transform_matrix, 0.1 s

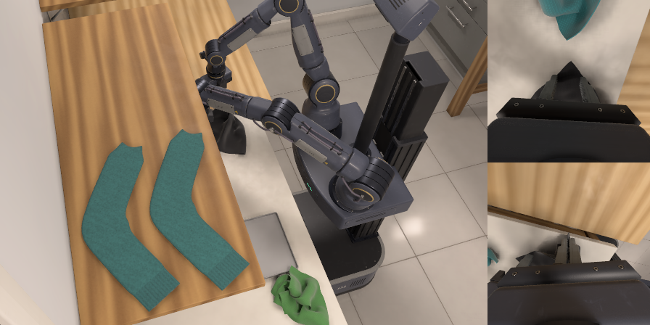R 393 -373 57, 0 0 -100, -94 -35 0, 3. L 485 -253 14, 0 0 -100, -12 -99 0, 44. Base. Camera 724 866 1466, -20 -54 -82, -95 30 3
right matrix: 0.347 -0.938 -0.002 0.393 -0.938 -0.347 0.000 -0.373 -0.001 0.001 -1.000 0.057; gripper: 0.003
left matrix: 0.993 -0.117 -0.002 0.485 -0.117 -0.993 0.002 -0.253 -0.002 -0.001 -1.000 0.014; gripper: 0.044
base: 0.000 0.000 0.000

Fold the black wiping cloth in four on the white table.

right matrix: 0.347 -0.938 -0.002 0.393 -0.938 -0.347 0.001 -0.373 -0.001 0.002 -1.000 0.057; gripper: 0.000
left matrix: 0.993 -0.116 -0.001 0.485 -0.116 -0.993 0.001 -0.253 -0.001 -0.001 -1.000 0.014
